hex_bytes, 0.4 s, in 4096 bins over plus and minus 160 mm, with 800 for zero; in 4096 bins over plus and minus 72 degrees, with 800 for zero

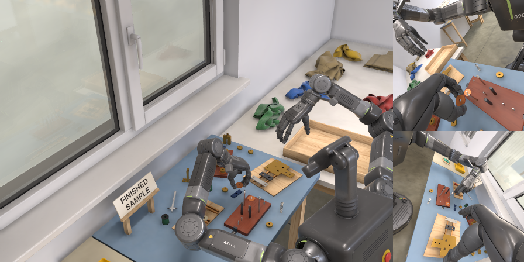R 354 944 1401, 1 100 0, -90 1 -45, 96, tips 15 -12 123, 21 106 124, 4 106 125, -13 107 122, -28 104 102. L 124 1051 1246, 3 100 2, -91 3 -41, 21, tips 15 -27 124, 24 -63 125, 7 -65 125, -10 -43 56, -22 -42 51. Base. Camera 1167, -2 54 84, 100 4 0

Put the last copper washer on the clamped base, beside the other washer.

80080080080080080000080080080080080080080080080080080080080080080094D5457717F880A9B5EDF800800800800800800800800800800800800800800800800800800
